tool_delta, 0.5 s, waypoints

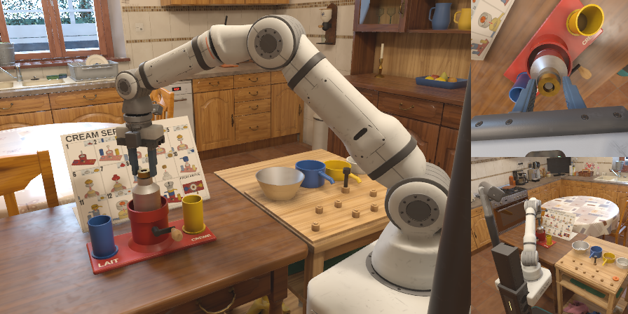R -246 364 934, 0 100 0, 96 0 -28, 40. Base. Camera 582, -1 33 94, 100 3 0

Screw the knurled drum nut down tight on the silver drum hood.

R499499500500500377500
